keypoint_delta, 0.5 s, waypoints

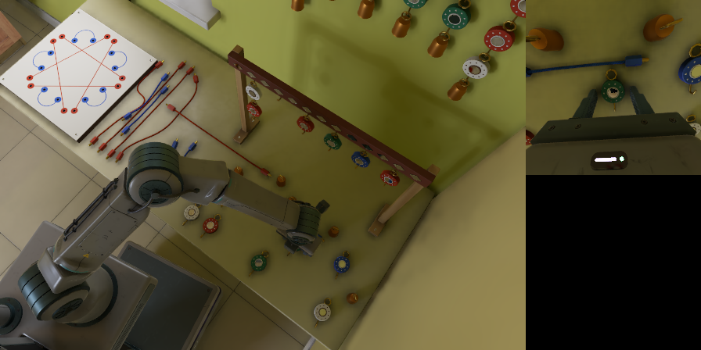R 82 1114 223, -1 100 0, 80 0 -60, 59. Base. Camera 1131, -1 93 36, 100 1 0

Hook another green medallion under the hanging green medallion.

R500501500517499487483499512 B500500500
